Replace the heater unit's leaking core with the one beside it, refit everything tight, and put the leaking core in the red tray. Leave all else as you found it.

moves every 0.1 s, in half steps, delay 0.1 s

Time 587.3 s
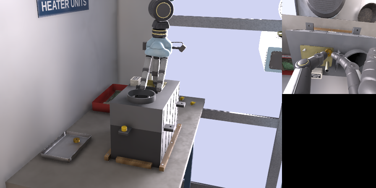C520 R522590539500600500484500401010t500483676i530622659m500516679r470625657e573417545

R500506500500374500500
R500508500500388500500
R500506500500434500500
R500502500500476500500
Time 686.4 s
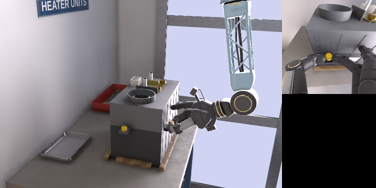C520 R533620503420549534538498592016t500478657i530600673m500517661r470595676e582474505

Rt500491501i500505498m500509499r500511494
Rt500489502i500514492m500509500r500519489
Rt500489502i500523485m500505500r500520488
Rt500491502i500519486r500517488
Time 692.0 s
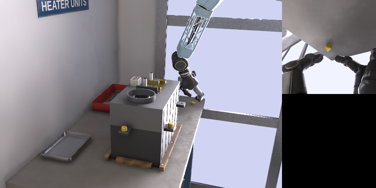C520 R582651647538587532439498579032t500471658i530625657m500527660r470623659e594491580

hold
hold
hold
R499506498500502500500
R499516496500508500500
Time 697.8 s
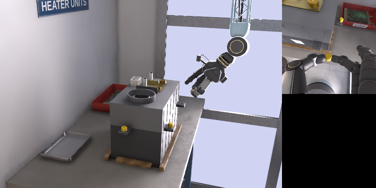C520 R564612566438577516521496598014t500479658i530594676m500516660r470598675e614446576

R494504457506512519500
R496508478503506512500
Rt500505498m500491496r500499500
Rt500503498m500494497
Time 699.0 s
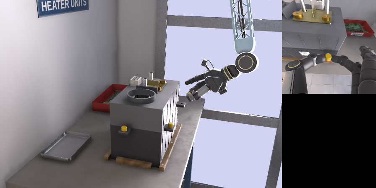C520 R556612558424559526531497595014t500478658i530602673m500516661r470601673e602461573

R476520505503500514500i500499500
R491522504t500504498i500498501m500494497r500499501
R498524501i500499500m500495497r500499500
R502524499i500501499
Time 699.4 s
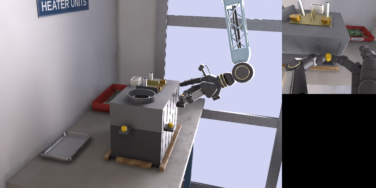C520 R551616559418551528531497595014t500478658i530601673m500516661r470602673e598471575

R502522499m500495498r500501499
R500518500i500502499
R500512500
Rm500494497
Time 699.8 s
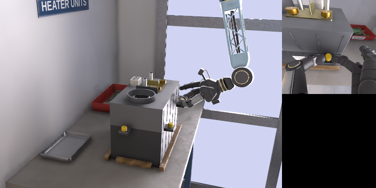C520 R551620559418550528531498595014t500478658i530602673m500516661r470601673e596476576

Ri500497502m500493497r500498501
Rt500504499i500495503m500492496r500496502
Rt500505498i500494503m500491495r500495503
Rt500504499i500497501m500493497r500497501
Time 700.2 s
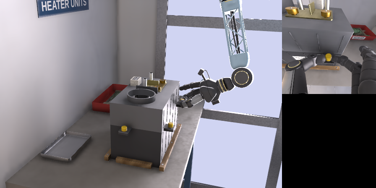C520 R551620559418550528531498595014t500479657i530600674m500516661r470600673e596476576

Rt500501500i500502499m500498500r500501499
Rt500499500i500504498m500501500r500504498
Rm500501500
Rt500498500i500502499r500502499
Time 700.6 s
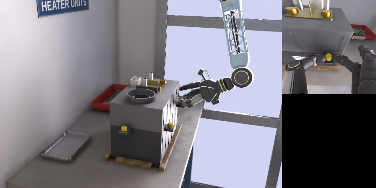C520 R551620559418550528531498595016t500478657i530599674m500517661r470599674e596476576

Rm500501499
Rt500495501m500503500
Rt500491501i500509495m500509499r500509495
Rt500489502i500515490r500516490
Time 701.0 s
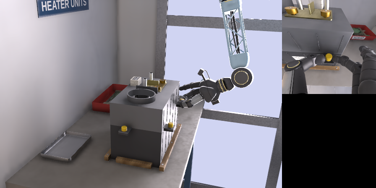C520 R551620560418550528531498595018t500477656i530601673m500519661r470601673e596476576

Rt500489503i500516489r500518489
Rt500491503i500514490m500501500r500514490
Rt500492503r500508493
R499502498t500493504i500506495r500504496
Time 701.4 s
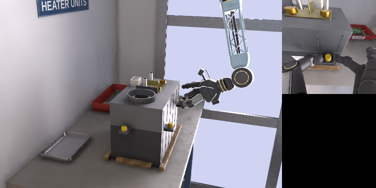C520 R551620560418550528531498595032t500471656i530618662m500526660r470620661e597476576

R499492496r500503497
R497482493t500494504i500502498
R491476482498500501500t500503500
R486480471t500507499
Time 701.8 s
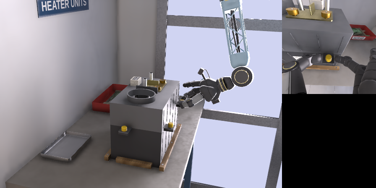C520 R551619559418551528531498595038t500465659i530624658m500526660r470624657e597474576

R484492470498500501500
R486504475499500503500r500501500
R494514490
R499518496
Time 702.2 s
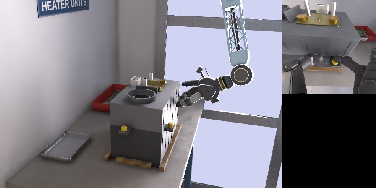C520 R548616554418550527531499595032t500471659i530624657m500526660r470625657e596473573

R499520498t500501499
R502522499
R502520499m500502503
Rm500502504
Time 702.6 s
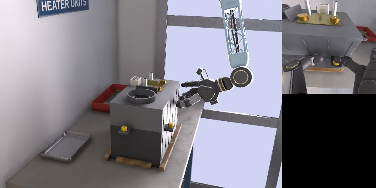C520 R547617554418549528531498595029t500472658i530624657m500524657r470625657e595475572

Rm500503505
hold
Rt500499500m500505506
R504512499t500495500m500509506
R507502497t500492500m500514506
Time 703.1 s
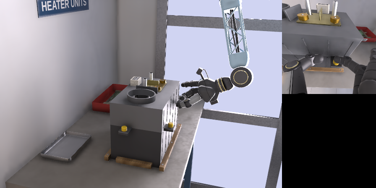C520 R547617554418549528531498595029t500472658i530624657m500524657r470625657e595474572

R510482498496500500500t500490504m500520509
R514458499t500489509m500526513
R514448499t500489513m500521514
R513456495t500491513m500505510
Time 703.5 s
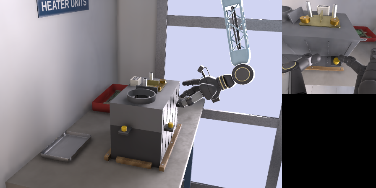C520 R549613553418550527531499595057t500462662i530624657m500543668r470625657e597470572

R507476497t500495508m500496504
Rm500493501
hold
R500500500
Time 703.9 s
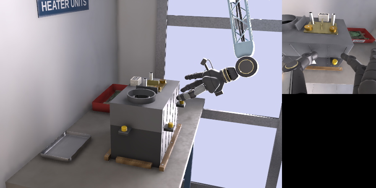C520 R551607552418550527531499595072t500453675i530624657m500548677r470625657e600464571

Rt500500499
Rt500499500
R500496500
R500484500e498484494
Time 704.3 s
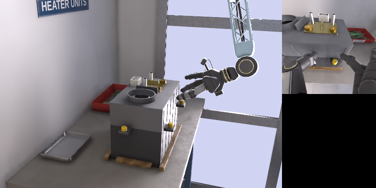C520 R551607552418550527531500595071t500453674i530624657m500546677r470625657e600464571

R500470500e496468495
R500454500e499454496
R500446500e504446499
R500446500e504444499
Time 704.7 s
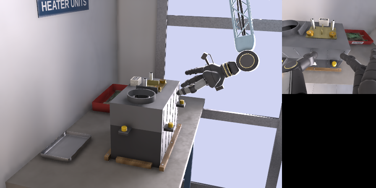C520 R551600552418550527531499595071t500452674i530624657m500546677r470625657e599458571

R500448500e502448499
R500454500e500454500
R500456500e500456500
R502458499e500460500
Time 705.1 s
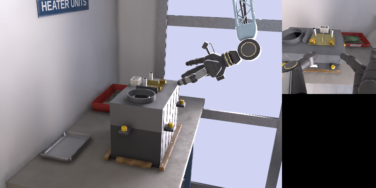C520 R551590552418550527531500595071t500452674i530624657m500546677r470625657e600447570

R500458500e500460500
R500458500e498460501
R500456500e498456501
R500456500e498456501
